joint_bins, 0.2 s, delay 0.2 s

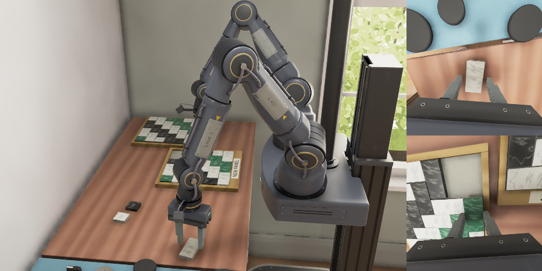R joints 11 36 8 116 -36 32 27, 408 -200 46, 0 12 -99, 0 -99 -12, 39. L joints -3 35 -35 117 2 24 49, 368 347 34, 0 0 -100, 97 -24 0, 52. Torso joints 528. Base. Camera 189 1340 864, 12 -89 -44, -99 -13 -2

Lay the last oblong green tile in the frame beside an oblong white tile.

129 129 127 130 127 123 129 113 130 130 129 128 129 127 127 71 128 128 128 128
